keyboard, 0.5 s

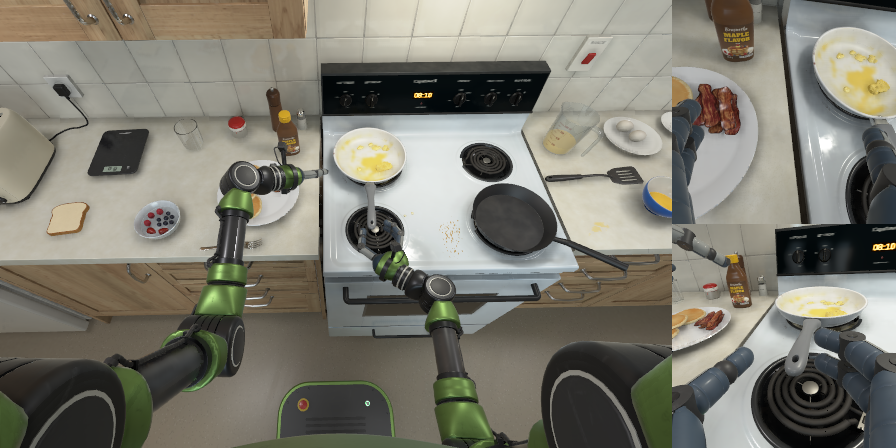R 108 769 440, -25 16 95, 97 -2 26, 49, tips 0 -34 146, 12 33 146, -12 33 146. L -107 718 605, 17 67 72, 99 -10 -14, 126, tips 0 75 145, 12 -74 147, -12 -74 147. Camera 896, 0 86 51, 100 0 0

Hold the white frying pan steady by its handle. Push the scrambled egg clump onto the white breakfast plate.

R> s1
